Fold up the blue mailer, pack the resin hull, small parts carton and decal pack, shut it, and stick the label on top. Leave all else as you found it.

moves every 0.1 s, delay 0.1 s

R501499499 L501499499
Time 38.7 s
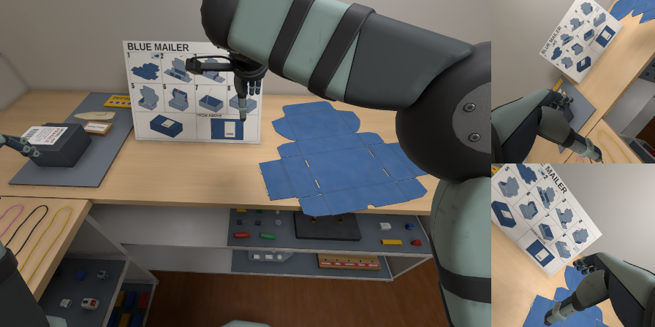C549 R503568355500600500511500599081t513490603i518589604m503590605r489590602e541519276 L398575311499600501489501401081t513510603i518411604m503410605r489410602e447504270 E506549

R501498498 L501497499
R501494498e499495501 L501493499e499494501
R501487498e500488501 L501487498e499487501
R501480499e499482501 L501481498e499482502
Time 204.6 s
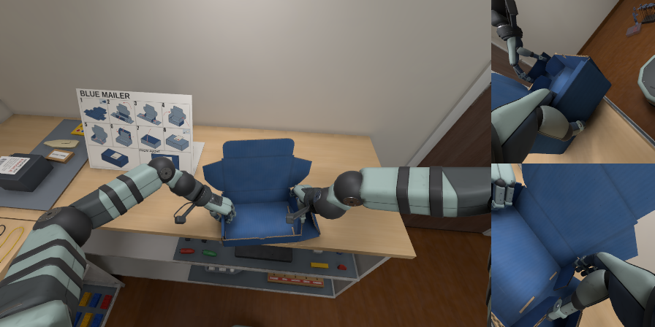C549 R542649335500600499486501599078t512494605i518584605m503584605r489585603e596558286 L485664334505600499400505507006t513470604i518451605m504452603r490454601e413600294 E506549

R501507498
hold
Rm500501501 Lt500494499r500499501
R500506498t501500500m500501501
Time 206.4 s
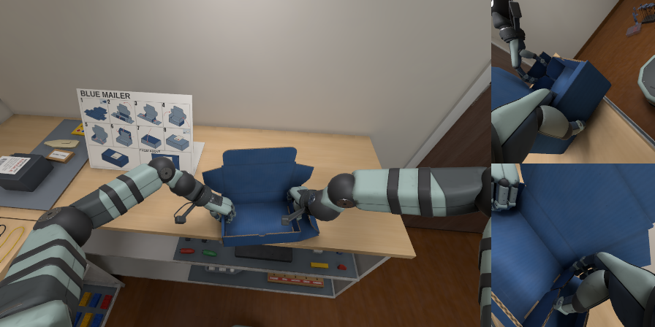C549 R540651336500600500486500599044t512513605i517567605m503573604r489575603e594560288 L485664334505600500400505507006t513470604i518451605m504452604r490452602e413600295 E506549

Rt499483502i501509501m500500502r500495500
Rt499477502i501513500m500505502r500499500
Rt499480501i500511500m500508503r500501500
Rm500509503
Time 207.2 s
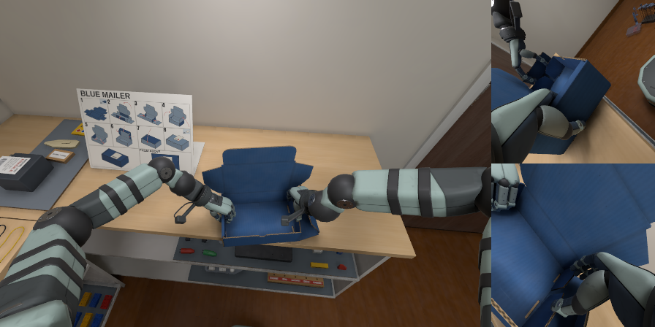C549 R540650336500600501486499599058t512503604i518575605m503574606r489575603e593560288 L485664334505600499400505507006t513470604i518451605m504452604r490452602e413600294 E506549

hold
R501505498498500500500
R502508498497499500500 L500499499500500499500t501486495i499508498m500505498r500502499
Rm499506500 Lt502476489i499514494m500508496r500503499
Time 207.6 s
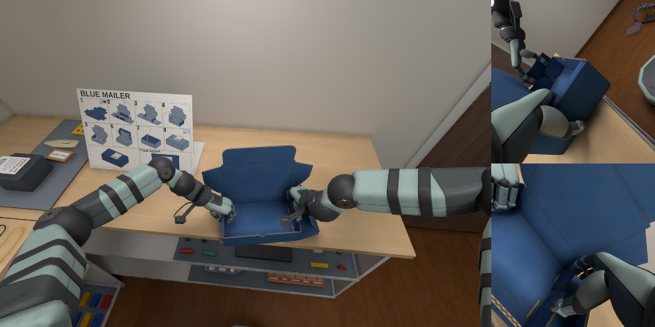C549 R540650336500600501486499599060t512503604i518575605m503576606r489575603e593560288 L485663334505600500400505507006t513470604i518451605m504452604r490452602e413600295 E506549

Lt503471485i499518492m500510495r500504498
Li499518492
hold
Rm500505502 Lm501510495
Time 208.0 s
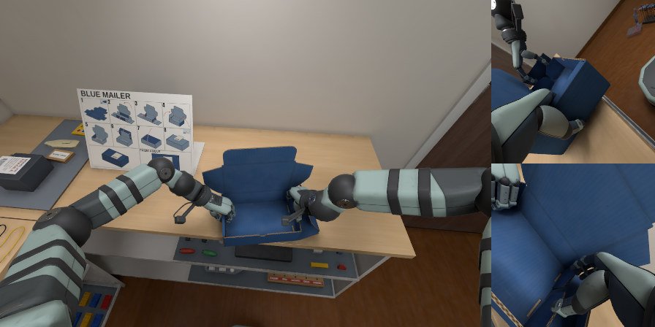C549 R540651336500600500486500599060t512503604i518575605m503576604r489575603e594560288 L485663334506600499400506507003t513468604i517451605m503453604r489454601e413600295 E506549

hold
L500501500500499500500
L500502499500497500500
Rm500505502 L500503499500496500500
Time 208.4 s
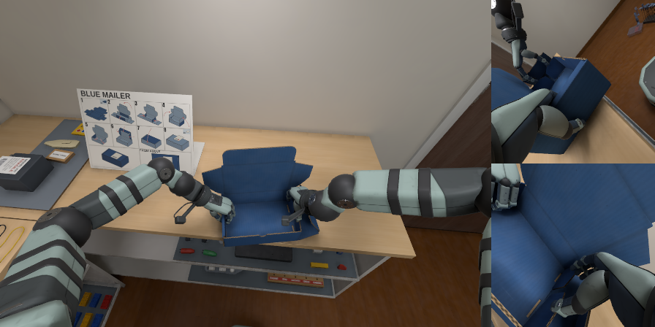C549 R540651336500600501485499599060t512503604i518575605m503576604r489575603e594560288 L485664334506600500400506506003t514468604i520452605m504453604r489455601e413600295 E506549

L500503499500495500500
Rm500505503 L500504500500495501500
L500506500500495501500
L500507499500494500500
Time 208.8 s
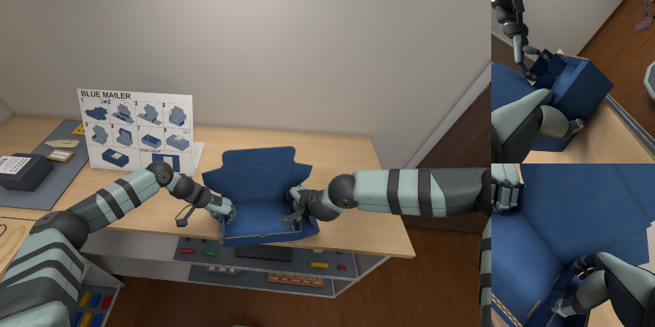C549 R540651337500600501486499599060t512503604i518575605m503576605r489575603e594560288 L485664335505600500400505499003t513469604i520453605m504453604r489454601e412602294 E506549

L500508499500494500500
Rm500504501 L500509500499496501500
L499509500499498501500
hold
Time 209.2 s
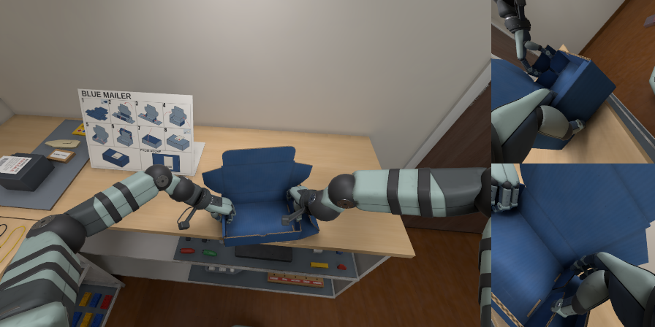C549 R540651337500600501486499599060t512503604i518575605m503576606r489575603e594560289 L486665335506600501400506493003t513469604i520454605m504454603r489453601e411603293 E506549

Lt504469483m500507497r501503499
hold
Rm500503501
hold
L500509499499500500500t503474488i497512495m500506498r500502499
L499510499500499498500t502478491i497510496m500505499r500501500
L499511499500499496500t502481493i497508497m500504499
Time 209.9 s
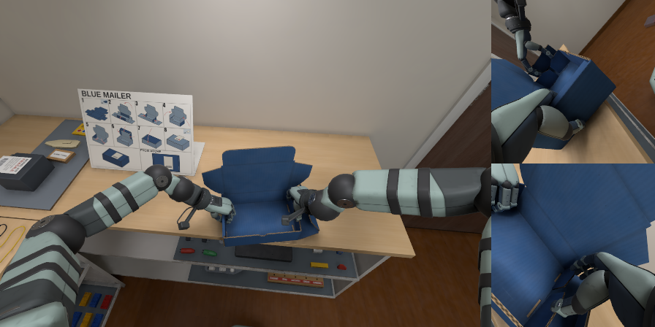C549 R540651337500600501486499599060t512503604i518575605m503576605r489575603e594560289 L486665335507600501401507492003t513469604i519453605m504453604r490453601e410603293 E506549

L499512500500499496500t502483494i498507497m500503499r500501500
L500512500499500496500t502485495
Rm500502501 L500512499499500496500t502486495i500506498
L500512499500499497500t502487495i500505498m500503499
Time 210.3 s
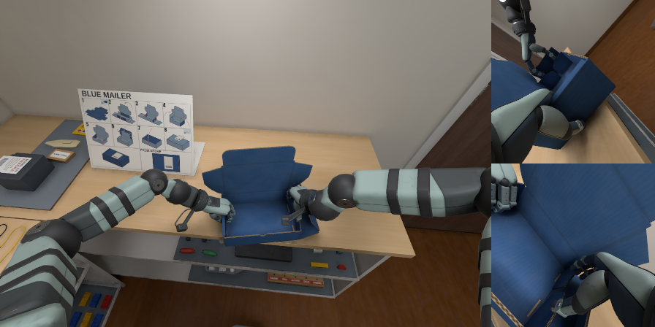C549 R540651337500600501486499599060t512503604i518575605m503576605r489575603e594560289 L486665335514599502401514492004t513470604i517453605m503452604r489452602e409604291 E506549

R502507498497500500500 L500512499t501487496
Lt501488496m500503499
hold
R502507499m500501502
Rm500500502 Li499505498
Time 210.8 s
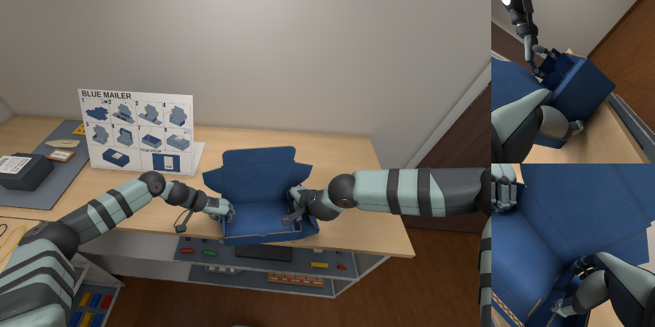C549 R540651337500600501486499599060t512503604i518575605m503576605r489575603e594560289 L486665335516599503402516491005t513469604i518452605m503452605r489451602e408604290 E506549

Lt501489497
L501512499501500501500
L501512499504499501500
Rm500500501 L501512498507499502500
L501512498508499502500
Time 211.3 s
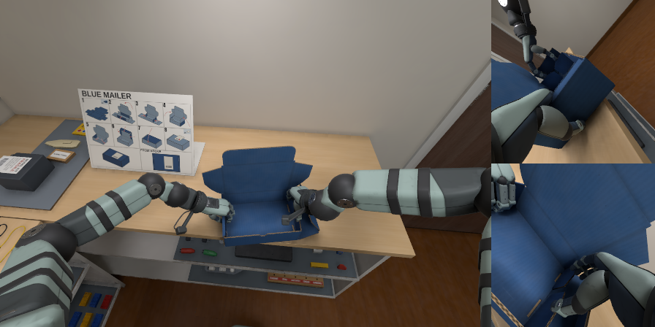C549 R540651337500600501486499599060t512503604i518575605m503576605r489575603e594560289 L486665335515599507402516491005t513469604i517452604m503452605r489451602e407604289 E506549

L501511499508499502500e496509490
L501511499508499502500
Rm500499501 L500511499508498502500
L500511499509498502500
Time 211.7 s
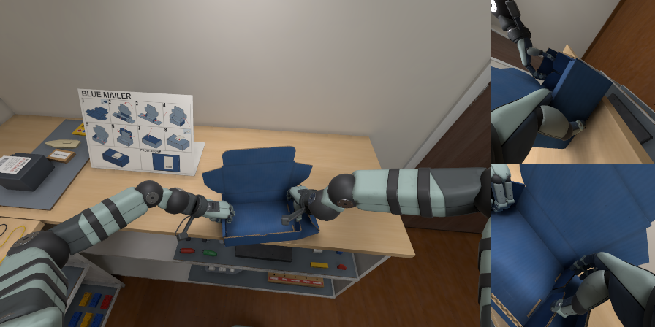C549 R540651337500600501486499599060t512503604i518575605m503576605r489575603e594560289 L486665335513597519401515492005t513470604i517453604m503452605r489451602e404606285 E506549

L500511499509499502500
L500511499509499503500
L500511499509499503500
L499511499509499502500
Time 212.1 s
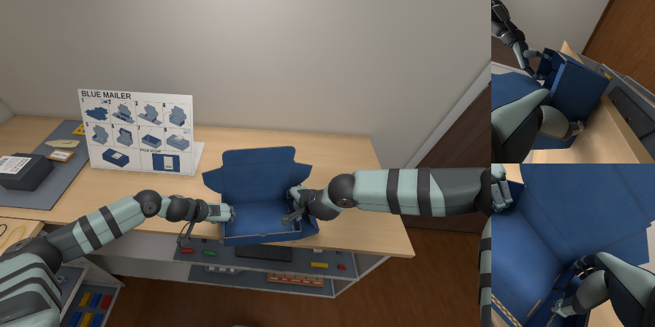C549 R540651337500600501486499599060t512503604i518575605m503576605r489575603e594560289 L486665335510595531401513491005t513471605i517454604m503453605r489452602e402606282 E506549

L499511500507499501500
L499511500504500501500
Rm500499502
hold
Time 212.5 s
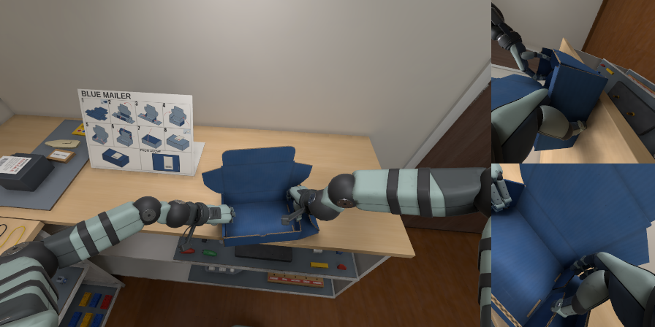C549 R540651337500600501486499599060t512503604i518575605m504576605r489575603e594560289 L486665335508592537401513491005t513471605i517454604m503453605r489452602e400607281 E506549

hold
hold
L498509500496501501500
Rm500499501 L498508500491501501500
L499507500488502501500
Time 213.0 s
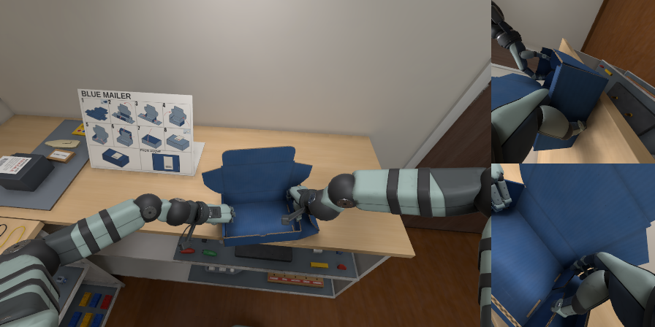C549 R540651337500600501486499599059t512503604i518575605m504575605r489575603e594560289 L486665335508594533401511490005t513471605i517454604m503453605r489452602e401606281 E506549

L499506500487502501500
L499505500487501502500e513500512
L500504499487501502500
L500503499486501502500
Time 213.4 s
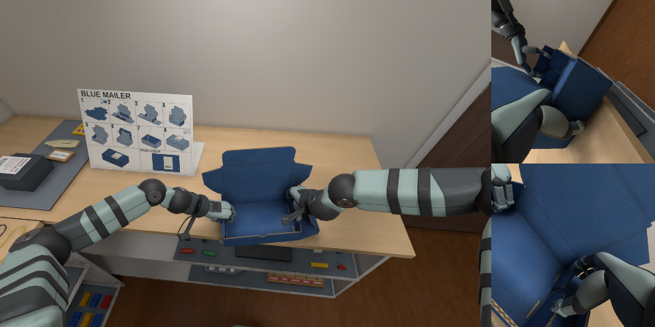C549 R540651337500600501486499599059t512503604i518575605m504574605r489575603e594560288 L486665335507599516401508491005t513470605i517453604m503452605r489452602e405605286 E506549

Rm499500502 L500502499487501501500
L500502499491501501500
Rm499501502
hold
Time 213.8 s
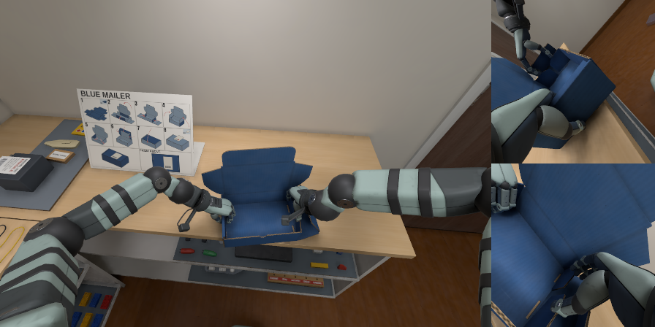C549 R540651336500600501486499599059t512503604i518575605m503574605r489575603e594560288 L485665334506600501401506491005t512470604i517452604m503452605r489452602e410603290 E506549

hold
Rm500501501 Lt503481493i500511496m501505498r500502499
Rm500502501 Lt505471486i500516493m501508496r501504499
Lt505469484i500518492m501509496
Lt505469483i498518491m500510495
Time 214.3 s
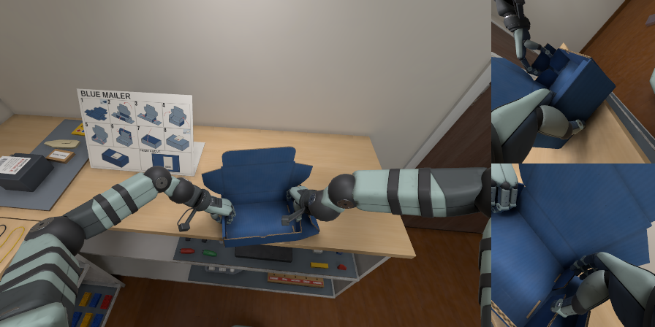C549 R540651336500600501486499599059t512503604i518575605m503575605r489575603e594560288 L485665334506600501401506491004t513469604i520453605m504452605r490452602e410603291 E506549

Lr500504498
Lm500509496
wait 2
R502504498
R501500498
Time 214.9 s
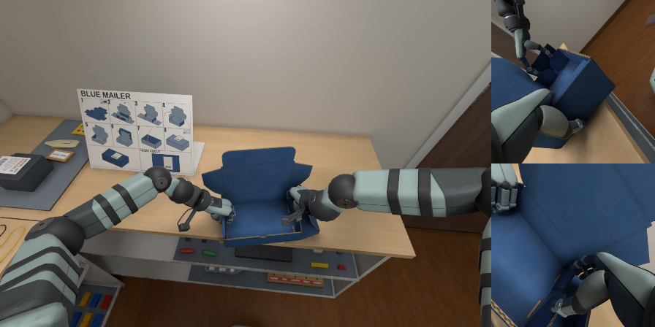C549 R540651336500600500486499599059t512503604i518575605m503575605r489575603e594560288 L485665334505600501401506491003t513469604i518453605m504452605r489452602e410603291 E506549

R501497499
R500495500m500501501
R500495500
Rm500499499
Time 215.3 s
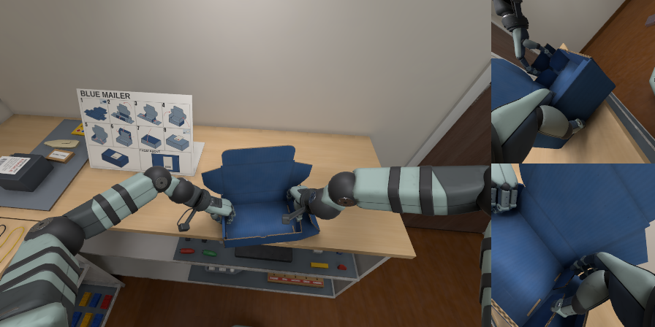C549 R540650336500600498486502599060t512503604i518575605m503577606r489575603e593559287 L485665333505600501401505491003t513469604i518453605m504453605r489452602e410603290 E506549

hold
Rm500499499 Lt505470484i498519491
R500498499t500502500i500498500m500499500r500499500
R495488497500499500500t500505500i500495500m500496500r500496500
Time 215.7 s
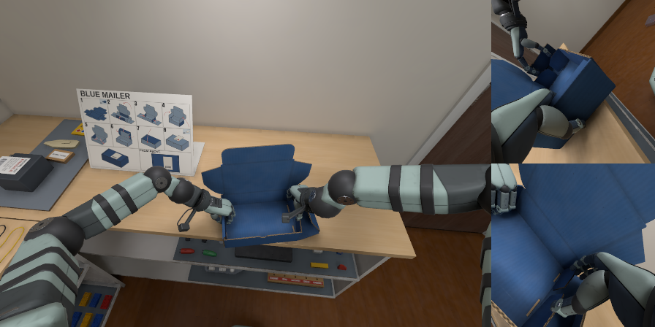C549 R540649336500600498486502599060t512503604i518575605m503575605r489575603e593558287 L485665333505600501401505491003t513469604i519453605m504453605r489452602e410603290 E506549

R489478495500497500500i500495500m500495500
R484479493502490501500t500505500i500495500m500495500r500496500
R481485491503482502500t500504500i500495500m500495500r500495500 Li497519490r500503499
R480491490504477503500t500504500i500495500m500495500r500495500e513506493
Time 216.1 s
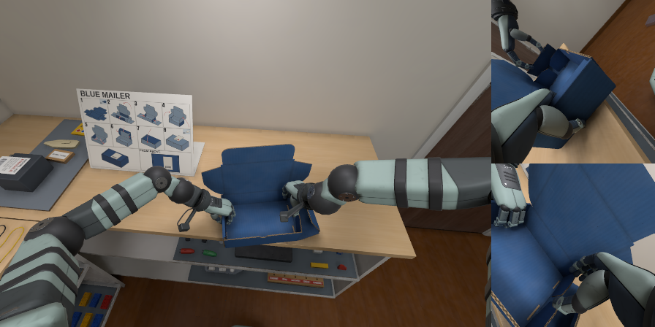C549 R535642334499600500476500597049t512508604i518569605m503570605r489571603e593554287 L486665334506600501401506491003t514469604i519453605m504453605r490452602e410603290 E506549

R479493491505474504500t500504500i500495500m500495500r500495500
R478495490505473504500t500504500i500495500m500495500r500495500
R478495491505473503500t500504500i500495500m500495500r500495500
R478495490505473503500t500504500i500495500m500495500r500494500
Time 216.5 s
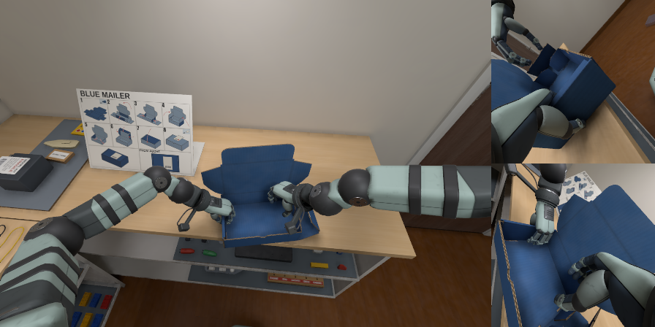C549 R525639330494600505442492581038t513513605i518563605m503564605r489565603e598556284 L485665334505600501401505491003t514469604i519453605m504453605r489452602e409603290 E506549

R477496490504474504500t500504500i500495500m500495500r500494500
R475497490504474504500t500504500i500495500m500494500r500494500 Lt505470484i498520489
R472498489504473505500t500504500i500495500m500494500r500494500
R468500488503473506500t500505500i500495500m500494500r500494500
